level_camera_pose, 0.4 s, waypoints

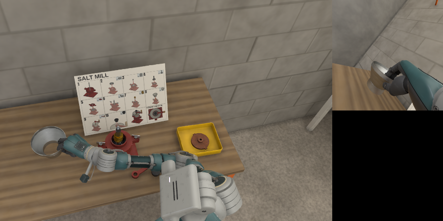R -302 1222 682, -59 75 30, -67 -66 34, 0, tips 15 40 124, 24 54 125, 5 53 125, -10 43 56, -22 42 50. Base. Camera 2153, 8 80 60, 100 -10 0
R424806420441575530433434534000t500500500i500500500m500500500r500500500l500500500 B500500500

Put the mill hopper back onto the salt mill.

R446776428436575518428434520000t504518492i498492497m500491495l501499501
